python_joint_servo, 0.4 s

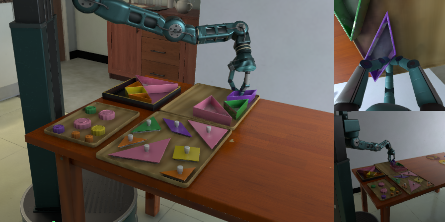R joints -3 65 31 -39 -89 -102, 684 -39 39, 0 0 -100, -23 97 0, 1, tips 0 -10 152, 8 4 150, -7 4 151. Torso joints 501. Base. Camera 285 -1364 530, 7 91 -40, 100 -6 4
arm.servo_j([-0.052, 1.143, 0.541, -0.688, -1.545, -1.782])
arm.gripper.move(0.001)
arm.move_thumb(0.000, -0.010, 0.152)
arm.move_index(0.008, 0.004, 0.150)
arm.move_middle(-0.007, 0.004, 0.151)
torso.move(0.501)
base.move(0.000, 0.000, 0.000)

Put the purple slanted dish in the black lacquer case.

arm.servo_j([-0.051, 1.141, 0.548, -0.687, -1.550, -1.786])
arm.gripper.move(0.014)
arm.move_thumb(0.000, 0.013, 0.138)
arm.move_index(-0.012, -0.008, 0.135)
arm.move_middle(0.016, -0.010, 0.133)
